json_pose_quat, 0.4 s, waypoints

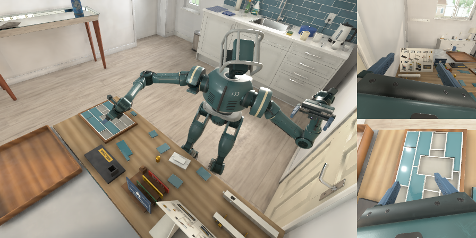R 475 -597 89, 6 -63 -78, -100 -9 -1, 89. L 323 380 455, 95 -32 -7, -32 -93 -18, 110. Base. Camera 1057 99 936, -66 -26 -70, -45 89 9
{"right": {"position": [0.475, -0.597, 0.089], "rotation": [0.223, 0.693, -0.638, 0.249], "gripper": 0.089}, "left": {"position": [0.323, 0.380, 0.455], "rotation": [0.048, 0.708, -0.183, 0.680], "gripper": 0.110}, "base": [0.000, 0.000, 0.000]}

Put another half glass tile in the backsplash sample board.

{"right": {"position": [0.508, -0.453, 0.088], "rotation": [0.175, 0.792, -0.515, 0.279]}}
